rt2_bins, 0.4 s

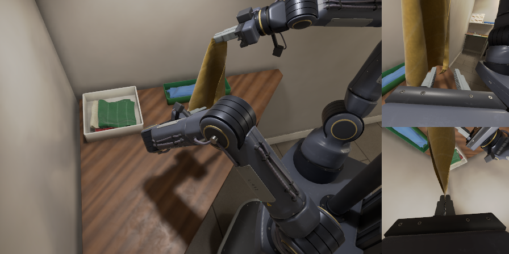R 479 -120 446, 82 12 -56, -15 99 0, 2. L 455 -56 188, -35 -91 -21, -93 36 0, 44. Base. Camera 233 518 889, 28 -56 -78, -87 -49 4

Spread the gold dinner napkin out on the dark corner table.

0 128 128 128 128 128 128 247 123 115 125 128 128 128 153 128 128 128
